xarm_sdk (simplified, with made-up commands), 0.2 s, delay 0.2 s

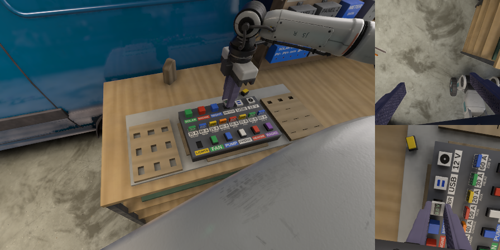R 441 -358 79, 0 0 -100, -98 21 0, 25. L 349 400 276, 0 0 -100, 20 -98 0, 128. Base. Head -28 53. Camera 135 -34 504, 53 -28 -80, -47 -88 0
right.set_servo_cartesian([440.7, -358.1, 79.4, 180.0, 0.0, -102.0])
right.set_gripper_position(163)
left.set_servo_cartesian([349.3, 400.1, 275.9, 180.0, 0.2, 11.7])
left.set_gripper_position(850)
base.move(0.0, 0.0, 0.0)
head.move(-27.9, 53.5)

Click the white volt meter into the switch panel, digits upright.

right.set_servo_cartesian([440.9, -358.4, 72.3, 179.9, 0.0, -102.1])
right.set_gripper_position(0)
left.set_servo_cartesian([349.3, 400.1, 275.7, 180.0, 0.2, 11.7])
head.move(-28.0, 53.5)
